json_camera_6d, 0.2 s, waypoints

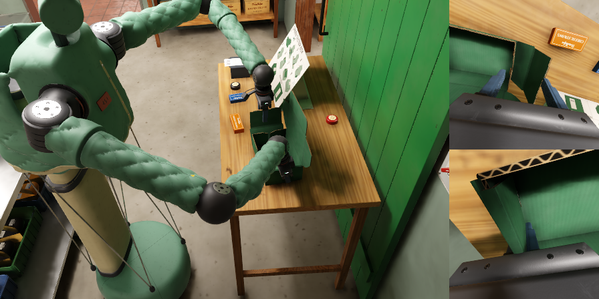R 267 124 1617, 29 65 70, -18 -68 71, 9. L 170 -163 1698, 6 67 74, -18 -73 66, 75. Base. Camera 1263, -7 -71 -70
{"right": {"position": [0.267, 0.124, 1.617], "rotation": [-0.940, 0.331, 0.084, -0.176, -0.681, 0.711], "gripper": 0.009}, "left": {"position": [0.170, -0.163, 1.698], "rotation": [-0.982, 0.173, -0.075, -0.179, -0.726, 0.664], "gripper": 0.075}, "base": [0.000, 0.000, 0.000]}

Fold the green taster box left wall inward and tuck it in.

{"right": {"position": [0.270, 0.132, 1.627], "rotation": [-0.930, 0.352, 0.104, -0.180, -0.685, 0.706], "gripper": 0.006}, "left": {"position": [0.165, -0.197, 1.692], "rotation": [-0.982, 0.175, -0.074, -0.172, -0.657, 0.734], "gripper": 0.075}, "base": [0.000, 0.000, 0.000]}
